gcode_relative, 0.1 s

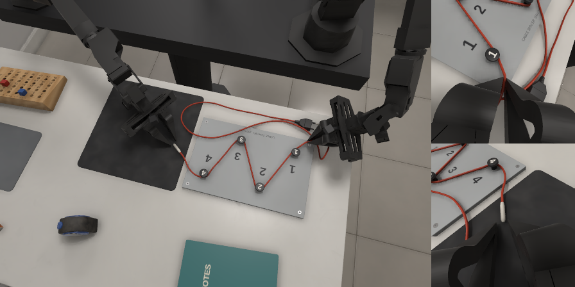R 475 124 813, 35 57 -74, 87 -48 5, 16. L 398 480 828, 14 -51 -85, -96 -27 1, 3. Camera 707 329 1467, -35 -12 -93, -26 97 -3

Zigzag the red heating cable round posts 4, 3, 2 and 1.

T1 G91 G1 X0.0 Y0.0 Z0.0 A0.0 B0.0 C0.0 S15.6
T2 G91 G1 X-2.7 Y2.5 Z0.2 A0.0 B-0.2 C0.1 S0.0
